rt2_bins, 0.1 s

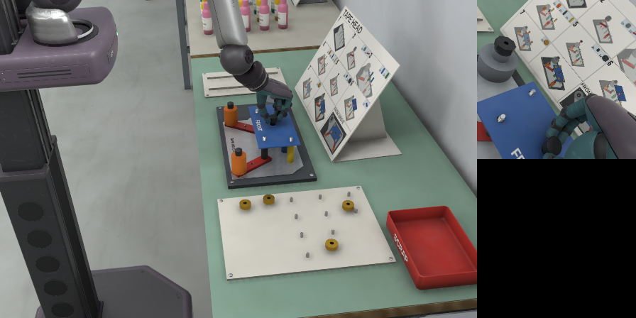R 526 69 97, 0 2 -100, 90 44 1, 16, tips 14 31 124, 24 62 125, 6 62 125, -10 42 56, -22 42 51. Base. Camera 330 -1174 845, 7 82 -57, 99 -11 -3

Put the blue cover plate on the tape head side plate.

0 128 128 128 128 128 128 229 127 113 133 129 135 130 128 134 131 128 128 128 128 128 128 128 128 128
